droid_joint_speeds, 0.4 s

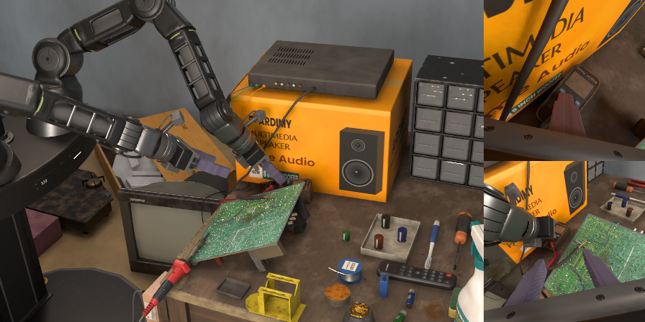R joints 18 42 36 114 23 -3 99, 585 70 913, 48 64 -60, 81 -58 2, 60. L joints 11 52 13 95 79 -43 116, 667 262 777, 48 34 -81, 64 -77 6, 0. Torso joints 532. Camera 1281 -1201 1785, -38 77 -51, 91 41 -6

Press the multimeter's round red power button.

[0.02, -0.20, -0.03, 0.10, 0.10, 0.05, 0.07, 0.45, 0.01, 0.04, -0.02, 0.01, -0.07, 0.01, 0.07, 1.00, 0.000]
